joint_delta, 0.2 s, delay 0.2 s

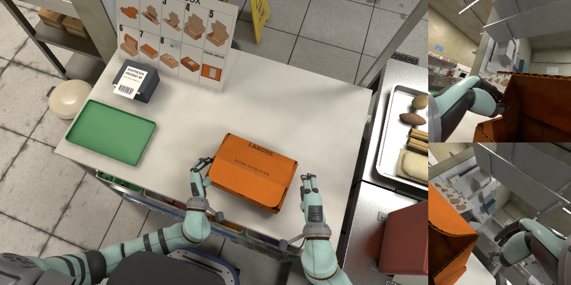R joints 10 64 -40 124 -39 -38 113, 455 -222 175, 74 26 -63, 60 20 78, 22, tips 13 22 104, 18 57 105, 3 56 105. L joints 6 2 -48 88 -73 -75 173, 450 32 103, 93 -28 -22, -36 -78 -51, 0, tips 15 -32 105, 18 -47 107, 3 -42 104. Torso joints 356. Base. Camera 181 -89 978, 35 15 -93, 36 -93 -2

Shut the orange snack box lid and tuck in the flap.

R706540395582994286315501t500500499i499500500m500500500 L501501500500500501499500t495491497i499510496m500500500 B500500500
